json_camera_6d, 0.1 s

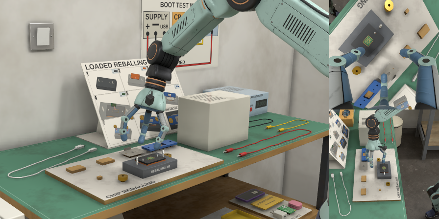R -69 87 1280, -26 97 -3, -83 -21 51, 87, tips 0 -57 147, 43 25 147, -43 25 147. Camera 445, 2 -98 -22
{"arm": {"position": [-0.069, 0.087, 1.280], "rotation": [-0.487, -0.154, -0.860, -0.834, -0.209, 0.510], "gripper": 0.087, "thumb": [0.000, -0.057, 0.147], "index": [0.043, 0.025, 0.147], "middle": [-0.043, 0.025, 0.147]}}

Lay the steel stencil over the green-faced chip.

{"arm": {"position": [-0.077, 0.084, 1.295], "rotation": [-0.398, -0.235, -0.887, -0.854, -0.258, 0.452], "gripper": 0.078, "thumb": [0.000, -0.049, 0.147], "index": [0.038, 0.022, 0.147], "middle": [-0.039, 0.022, 0.147]}}
